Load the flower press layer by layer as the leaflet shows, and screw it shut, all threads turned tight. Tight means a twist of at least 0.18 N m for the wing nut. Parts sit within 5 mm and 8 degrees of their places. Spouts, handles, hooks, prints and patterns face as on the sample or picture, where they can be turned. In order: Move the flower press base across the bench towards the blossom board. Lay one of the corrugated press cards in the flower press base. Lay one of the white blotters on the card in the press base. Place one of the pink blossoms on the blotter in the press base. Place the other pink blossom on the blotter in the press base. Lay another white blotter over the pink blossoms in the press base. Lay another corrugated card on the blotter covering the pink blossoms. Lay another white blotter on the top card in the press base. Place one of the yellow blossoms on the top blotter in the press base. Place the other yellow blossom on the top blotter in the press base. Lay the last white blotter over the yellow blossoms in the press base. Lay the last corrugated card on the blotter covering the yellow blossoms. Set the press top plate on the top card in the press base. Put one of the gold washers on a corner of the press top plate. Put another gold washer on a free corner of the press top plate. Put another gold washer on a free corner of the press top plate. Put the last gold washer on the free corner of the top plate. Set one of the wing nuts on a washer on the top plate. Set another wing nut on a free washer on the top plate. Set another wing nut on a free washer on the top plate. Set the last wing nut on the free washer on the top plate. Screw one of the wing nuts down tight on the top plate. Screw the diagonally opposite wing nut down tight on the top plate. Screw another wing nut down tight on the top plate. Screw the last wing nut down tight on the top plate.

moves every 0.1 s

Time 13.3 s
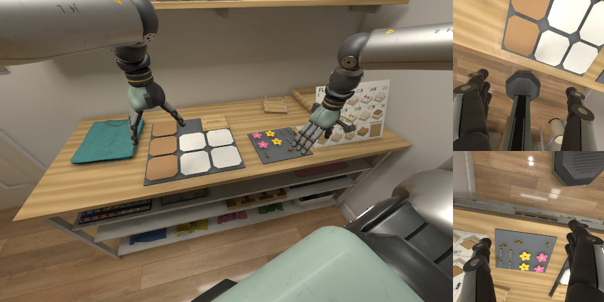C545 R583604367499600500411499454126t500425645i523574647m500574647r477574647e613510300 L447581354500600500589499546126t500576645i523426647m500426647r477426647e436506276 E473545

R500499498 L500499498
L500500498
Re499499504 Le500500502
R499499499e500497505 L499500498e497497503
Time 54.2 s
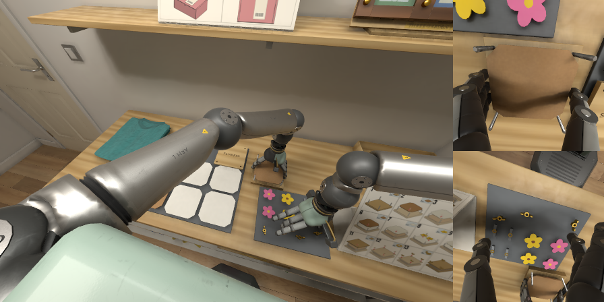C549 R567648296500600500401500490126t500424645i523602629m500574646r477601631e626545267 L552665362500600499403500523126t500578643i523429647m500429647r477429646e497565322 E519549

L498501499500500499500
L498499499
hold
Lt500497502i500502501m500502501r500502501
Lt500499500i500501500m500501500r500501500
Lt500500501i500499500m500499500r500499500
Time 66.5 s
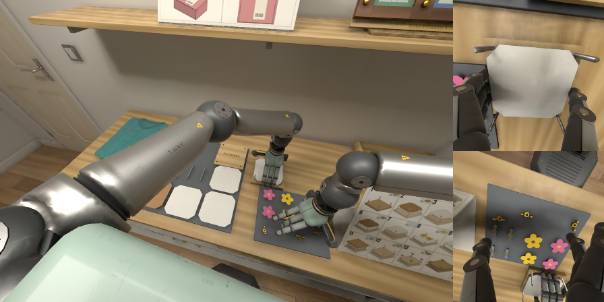C549 R567648296500600500401500490126t500427645i523602629m500571647r477601631e626545267 L552666361500600501523499597126t500579643i523430646m500430646r477430646e493562325 E519549

Rt500510500m500490500 Lt500501500i500499500m500499500r500499500
Rt500510499m500490500
Rt500509499m500490500 Lt500501500i500499500m500499500r500499500
Rt500508500m500490500 L499499499t500501499i500498500m500498500r500498500
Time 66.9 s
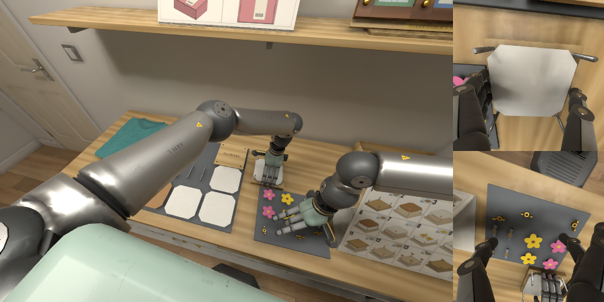C549 R567648296500600500401500490105t500437645i523602629m500560647r477601631e626545267 L552665361500600501523499597126t500580643i523429646m500429646r477429646e493562325 E519549

Rt500507500m500489500 L499492499t500504497i500494500m500494500r500494500
Rt500507500m500489500 L498483498t500505496i500491497m500489496r500489496
Rt500507500m500489500 L498475499t500503497i500494497m500494497r500493497
Rt500507500m500490500 L496471498t500500499i500497498m500498498r500498498
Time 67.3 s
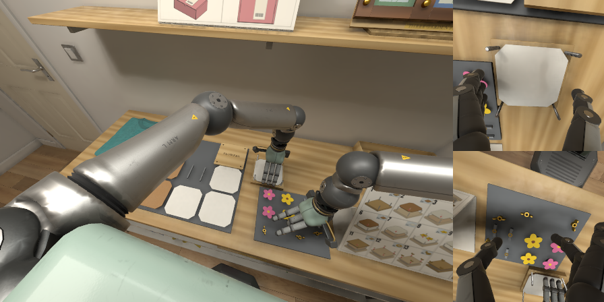C549 R567648296500600500401500490081t500446645i523602629m500545647r477601631e626545267 L552658361500600502524498597126t500583640i523421643m500420643r477419643e491558326 E519549

Rt500508500m500495500 L483476494t500498501
Rt500509500m500496500 L469484489r500501500e463482519
Rt500509500 L457492485i500501500
Rt500499500m500496500r500501499 L451498482499500500500t500499501
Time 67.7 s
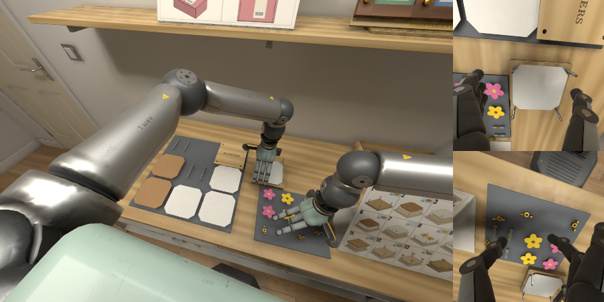C549 R567648296500600500401500490068t500454645i523602629m500540647r477601631e626545267 L538651356501600502523498597126t500582641i523421643m500420643r477421643e475549334 E519549

Rt500505499i500497503m500486498r500499500 L449500481m500500501
R499500500t500500499i500501500m500501500r500502498 L450501481
R496501506t500503499m500504500 L450501481i500499500
R491502515t500502500i500501499m500503501 L450501481
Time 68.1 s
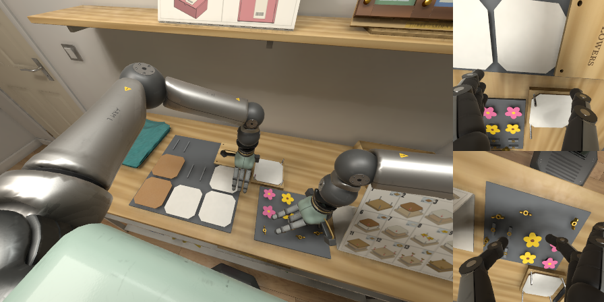C549 R566648298500600500401500490064t500456645i523602630m500538646r477600632e626545268 L516652348501600502523498597126t500581641i523420643m500420644r477421643e452548339 E519549

R484503528t500503500m500503500 L450501481499501500500
R479505538500501500500i500501499 L449501481e457496497
R476506542t500502500m500502500r500503497 L450501482
R475507545 L450501481499500501500
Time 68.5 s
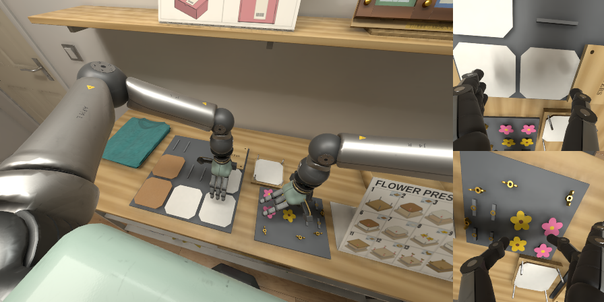C549 R557651315500600500400500491064t500458645i523601630m500539646r477600631e616547279 L495653340501600501524499597126t500581642i523420643m500420644r477421643e432547338 E519549

R476508544 L450501481
R479510540500501500500e464507525 L451501481499501500500
R484509529 L451501481
R490507517 L452501481
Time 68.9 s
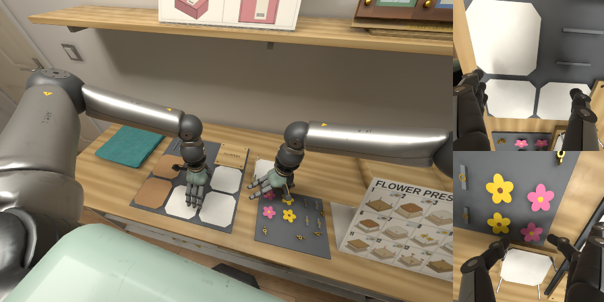C549 R550655329500600499400500491063t500458645i523601630m500539647r477600631e602550289 L476654333501600500525500597126t500581642i523420643m500420644r477421643e410547331 E519549

R496503508 L455502481
L459502483
L469502487
L479502491
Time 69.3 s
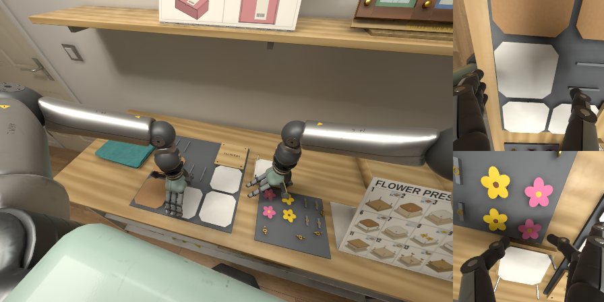C549 R549656332500600500400500491063t500458645i523601630m500539647r477600631e600551291 L457655326501600500525499597126t500581642i523420643m500420644r477421643e393550320 E519549

L491501495
R501500499
hold
hold
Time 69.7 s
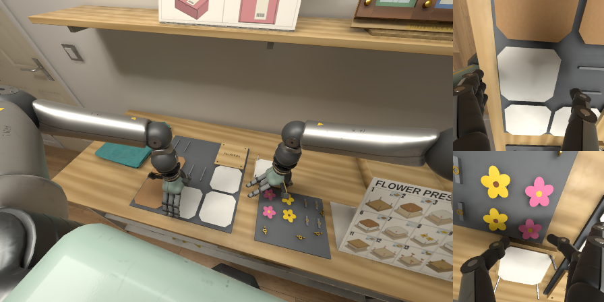C549 R549656332500600500400500491063t500458645i523601630m500539647r477600631e600551290 L456655325501600500525500597126t500581642i523420643m500420644r477421643e390550318 E519549

L500499499
hold
hold
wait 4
L502499499
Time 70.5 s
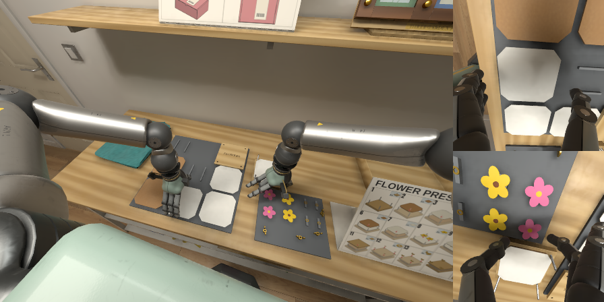C549 R548656332500600500400500491063t500458645i523601630m500539647r477600631e600551291 L455655325501600500525500597126t500581642i523420643m500420644r477421643e390550318 E519549

L503499499e507496505
Le506496504
hold
hold
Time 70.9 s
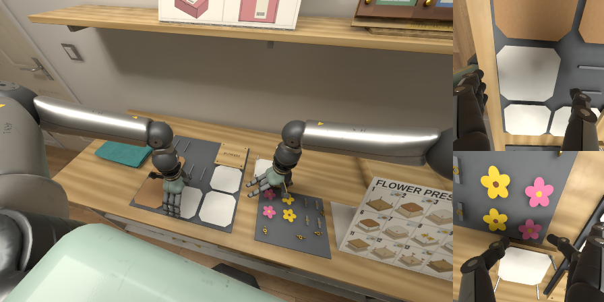C549 R548656332500600500400500491063t500458645i523601630m500539647r477600631e600551290 L456655325501600500525500597126t500581642i523420643m500420644r477421643e391548319 E519549

hold
hold
L501499499
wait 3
R498507500500501500500
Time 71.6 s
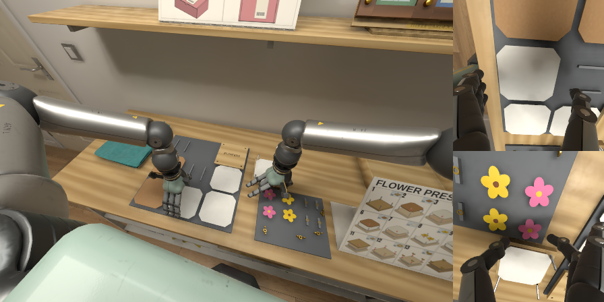C549 R548656332500600500400500491063t500458645i523601630m500539647r477600631e600551290 L456654325501600500525500597126t500581642i523420643m500420644r477421643e391548319 E519549

R497515501500502500500
R497518501
R499517500501501500500
R500515499
